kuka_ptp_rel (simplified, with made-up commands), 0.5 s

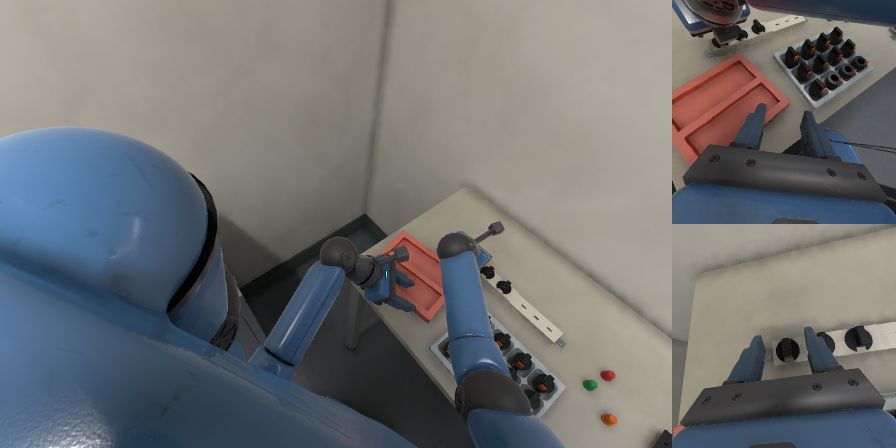R joints -32 34 50 -39 -57 -119, 697 30 843, 68 -19 -71, -27 -96 0, 56. L joints 7 -12 120 42 -85 120, 438 108 897, 39 -62 -68, -85 -53 0, 49. Torso joints 686. Base. Camera 88 46 1603, 47 37 -80, 62 -78 0

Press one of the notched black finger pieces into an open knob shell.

R: PTP_REL {A1 -0.18, A2 0.62, A3 -2.60, A4 -1.48, A5 1.41, A6 1.80}
R: GRIP(19.9)
